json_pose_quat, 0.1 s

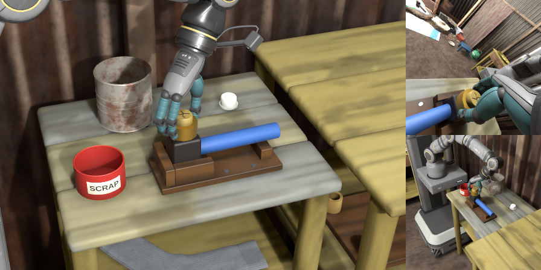R 469 59 98, 0 0 -100, -83 -56 0, 37, tips 16 15 105, 17 65 105, 3 63 105. Base. Camera 214 -709 666, 29 76 -59, 94 -35 1
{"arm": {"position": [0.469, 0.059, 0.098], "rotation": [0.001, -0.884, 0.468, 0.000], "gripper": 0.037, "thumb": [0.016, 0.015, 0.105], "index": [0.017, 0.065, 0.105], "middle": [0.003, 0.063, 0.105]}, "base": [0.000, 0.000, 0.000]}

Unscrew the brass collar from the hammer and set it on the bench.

{"arm": {"rotation": [0.000, -0.979, 0.203, 0.000], "gripper": 0.023, "thumb": [0.016, 0.055, 0.088], "index": [0.016, 0.036, 0.095], "middle": [0.004, 0.049, 0.100]}}
